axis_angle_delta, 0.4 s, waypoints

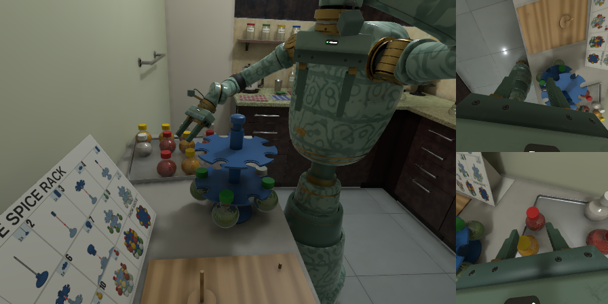R 565 -119 146, 70 27 -66, 37 -93 0, 56. L 422 403 391, 1 -1 -100, 75 -66 1, 60. Base. Camera 738 778 510, -33 -84 -42, -94 34 4

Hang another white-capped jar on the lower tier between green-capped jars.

right position: 9.6 -11.5 -0.6; rotation: 0.00 0.00 -1.00 15.6
left position: 0.0 0.0 0.0
base: 0.0 0.0 0.0
